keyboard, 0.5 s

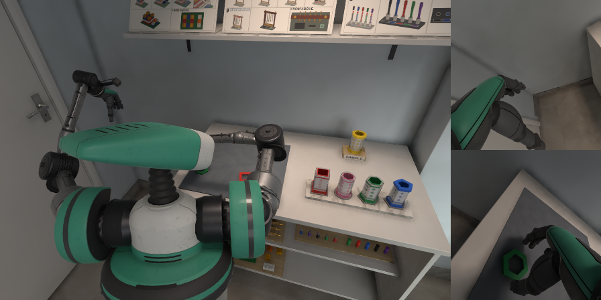R -152 735 909, 0 100 -1, 40 1 92, 70, tips 15 4 124, 24 89 125, 6 90 126, -10 40 66, -22 39 59. L -507 498 991, 0 100 0, 0 0 -100, 96, tips 15 12 123, 21 -106 124, 4 -106 125, -13 -107 122, -28 -104 102. Base. Camera 784, -3 59 81, 100 5 0

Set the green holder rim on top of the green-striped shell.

R> a1 f12 e1
